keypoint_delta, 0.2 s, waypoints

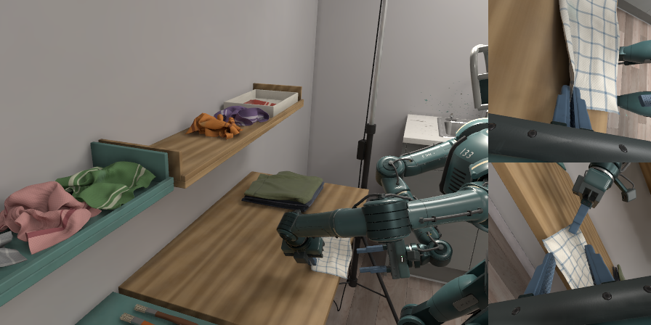R 350 660 1017, -95 24 18, -16 -92 36, 45. L 209 684 1048, 39 80 45, 89 -21 -40, 3. Base. Camera 1509, 0 33 94, 100 -1 0

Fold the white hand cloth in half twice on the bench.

R499519490495490510498484495 L500500500496501502504499498
